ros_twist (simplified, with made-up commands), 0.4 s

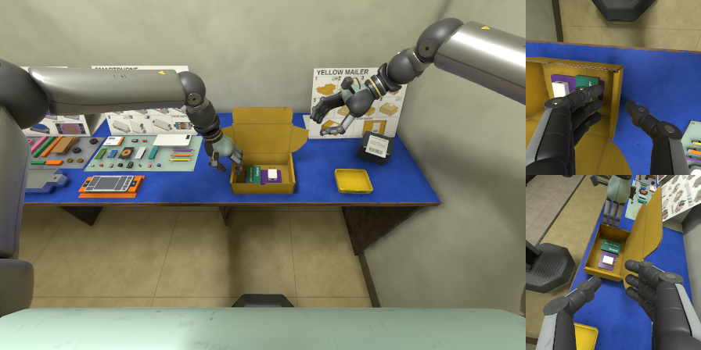R 620 -180 266, -1 70 -71, 93 26 24, 35, tips 0 -27 145, 23 25 147, 0 25 146, -23 25 146. L 581 118 104, 0 -20 -98, 0 98 -20, 33, tips 0 27 145, 23 -25 147, 0 -24 146, -23 -25 146. Base. Head 0 52. Camera 130 -1 641, 61 0 -79, 0 -100 0

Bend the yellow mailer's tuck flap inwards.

right_twist: {linear: {x: 0.132, y: 0.106, z: 0.053}, angular: {x: 0.45, y: 0.57, z: -0.45}}
right_gripper: {position: 0.035}
right_thumb: {thumb_x: 0.000, thumb_y: 0.000, thumb_z: 0.000}
right_index: {index_x: 0.000, index_y: 0.000, index_z: 0.000}
right_middle: {middle_x: 0.000, middle_y: 0.000, middle_z: 0.000}
right_ring: {ring_x: 0.000, ring_y: 0.000, ring_z: 0.000}
left_twist: {linear: {x: -0.001, y: -0.002, z: -0.091}, angular: {x: 0.00, y: 0.00, z: 0.00}}
left_gripper: {position: 0.034}
left_thumb: {thumb_x: 0.000, thumb_y: 0.000, thumb_z: 0.000}
left_index: {index_x: 0.000, index_y: 0.000, index_z: 0.000}
left_middle: {middle_x: 0.000, middle_y: 0.000, middle_z: 0.000}
left_ring: {ring_x: 0.000, ring_y: 0.000, ring_z: 0.000}
cmd_vel: {linear: {x: 0.000, y: 0.000}, angular: {z: 0.000}}
head: {pan: 0.00, tilt: 0.00}
